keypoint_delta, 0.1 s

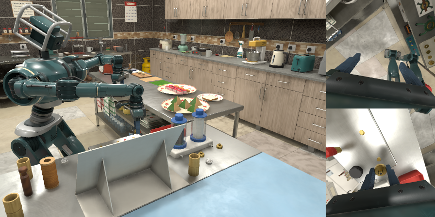R -127 515 1090, 1 100 -1, -28 2 96, 32. L -298 449 1578, 0 100 0, -21 0 -98, 110. Base. Camera 648, 0 34 94, 100 0 0

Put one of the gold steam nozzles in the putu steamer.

R490507496495500514503499488 L500500500500500500500500500
